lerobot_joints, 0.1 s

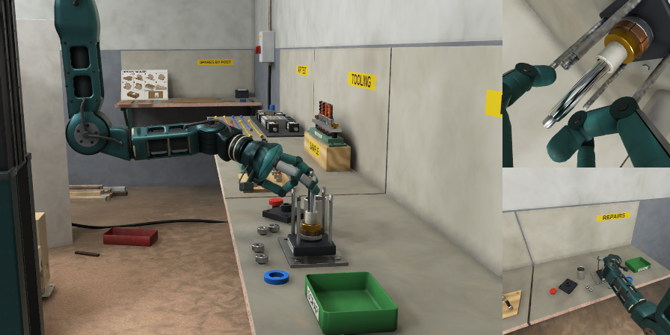R joints 3 -6 100 -69 -48 -58, 532 -117 136, 80 -16 -58, -7 93 -35, 53, tips 0 -42 152, -19 -11 99, -35 20 153. Torso joints 822. Base. Camera 192 -1298 433, 18 96 -20, 98 -18 -1
{"j1.pos": 2.9, "j2.pos": -5.9, "j3.pos": 99.6, "j4.pos": -69.0, "j5.pos": -47.5, "j6.pos": -58.5, "grip.pos": 36, "thumb_x.pos": 0.0, "thumb_y.pos": -41.9, "thumb_z.pos": 152.1, "index_x.pos": -18.6, "index_y.pos": -10.7, "index_z.pos": 99.3, "middle_x.pos": -35.2, "middle_y.pos": 20.3, "middle_z.pos": 152.7, "t1.pos": 822.0, "forward.pos": 0.0, "left.pos": 0.0, "turn_left.pos": 0.0}

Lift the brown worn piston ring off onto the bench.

{"j1.pos": 2.8, "j2.pos": -5.9, "j3.pos": 97.4, "j4.pos": -71.6, "j5.pos": -47.2, "j6.pos": -53.9, "grip.pos": 36, "thumb_x.pos": 0.0, "thumb_y.pos": -41.1, "thumb_z.pos": 153.0, "index_x.pos": -18.3, "index_y.pos": -11.1, "index_z.pos": 99.9, "middle_x.pos": -35.1, "middle_y.pos": 19.9, "middle_z.pos": 152.7, "t1.pos": 822.0, "forward.pos": 0.0, "left.pos": 0.0, "turn_left.pos": 0.0}
